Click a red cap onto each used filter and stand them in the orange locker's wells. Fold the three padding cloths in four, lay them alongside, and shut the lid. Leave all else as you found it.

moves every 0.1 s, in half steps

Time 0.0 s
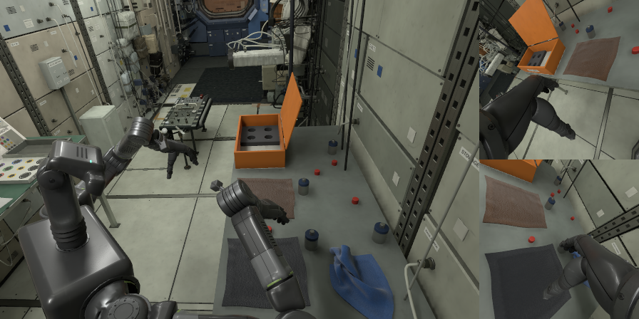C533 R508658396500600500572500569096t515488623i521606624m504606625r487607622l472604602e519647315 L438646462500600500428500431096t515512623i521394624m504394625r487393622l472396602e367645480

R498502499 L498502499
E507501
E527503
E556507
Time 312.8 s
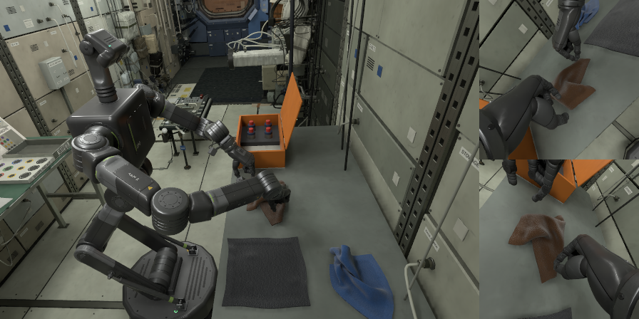C533 R521685445500600500540500592000t514544624i518552625m506544564r490541557l478541552e448625384 L494673479500600501405500532021t515479624i515428626m506457574r490460566l478461559e448655557

Rt500471504i500529504m498511544r500500502l501499501
Rt499458502i505545500m499541557r500499506l500499502
Rt501452498i505543497m500559544r500499505l500499505
Rt501468496i506525496m502551518l500499504
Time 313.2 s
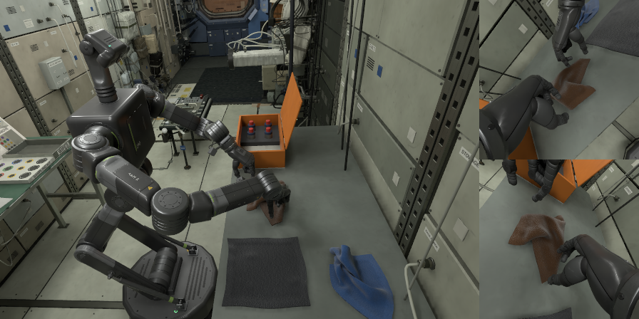C533 R521685445500600500540500592065t514506627i520594627m505578623r490540562l478540554e448625384 L494673479500600501405500532021t515479624i515428626m506457574r490460566l478461559e448655557

Rt501482496i503512497r500500502
Rt500493498m500511499r500500502l500500502
Rr500500502
Rm500503500r500500502l501500502
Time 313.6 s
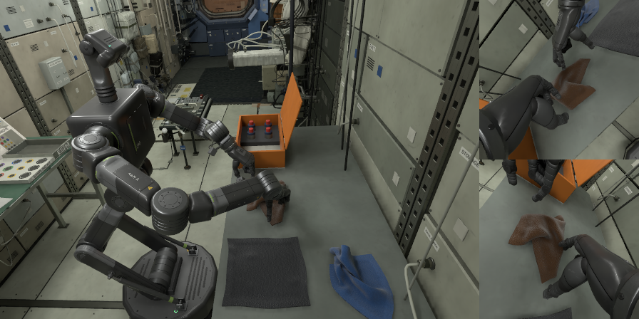C533 R521685445500600500540500592096t515488623i523606624m506605625r490540564l478539558e448625384 L494673479500600501405500532021t515479624i515428626m506457574r490460566l478461559e448655557

Li500499500m500500501
Lt500506501i501492501m499499508
Rl500500501 Lt500517501i503481501m498493527
Lt500527500i506473500m498468546
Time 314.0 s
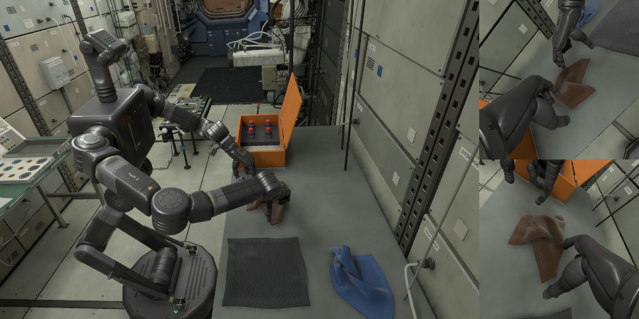C533 R521685445500600500540500592096t515488623i523606624m506607625r490540566l479539559e448625384 L494673479500600501405500532040t515489626i517414627m506454593r490460566l478461559e448655557

Lt500527498i507476498m499447541
Lt500518497i506485497m500452523
Lm503469504
Lm502484499
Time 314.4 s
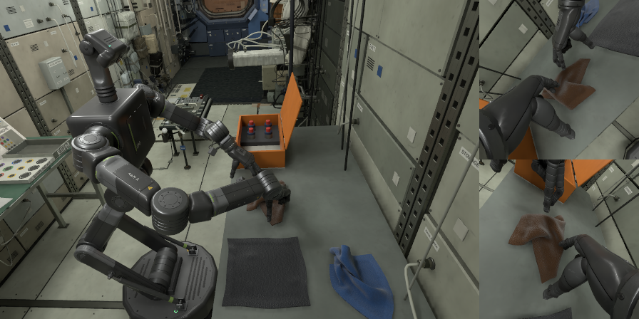C533 R521685445500600500540500592096t515488623i523606624m506607625r490540566l479539560e448625384 L494673479500600501405500532096t515512623i524394624m505400626r490460566l478461559e448655557

hold
Rt500510502i500496501m500495500 Lt500496501i500505501m501506500
R498502500t500515502i500490501m500490500 Lt500491501i500511501m500513500
Rt500516501i500488501m500488500 Lt500487501i500512501m500513500
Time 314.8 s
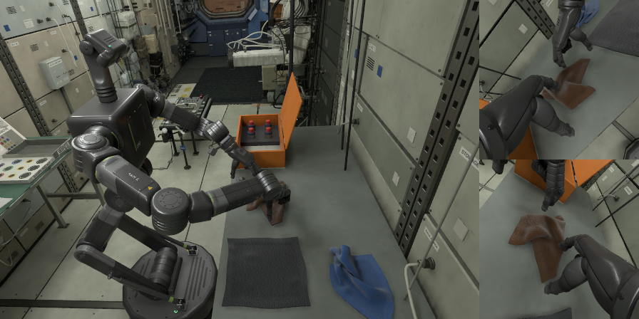C533 R521685445500600500540500592085t515499625i523598626m506599625r490540566l479539560e448625384 L494673479500600501405500532087t515506624i524403626m506405625r490460566l478461559e448655557

R496506500t500511500i500488500m500488500 Lt500487500i500512500m500512500
R496506500t500510500i500489500m500488500 L498502502t500488500i500511500m500512500
R496506500t500512500i500489500m500488500 Lt500487500i500511500m500512500
R498506500t500515500i500489500m500488500 L498504502t500487500i500511500m500512500
